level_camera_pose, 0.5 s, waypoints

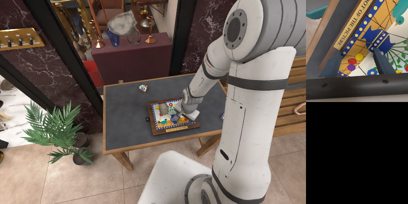R 164 696 343, 1 100 1, -77 0 64, 61. Base. Head 26 57. Camera 739, 0 84 55, 100 0 0
R541674336501600501423500564061 B500500500 E500500

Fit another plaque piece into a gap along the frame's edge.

R541674336501600501423500564076 E499500
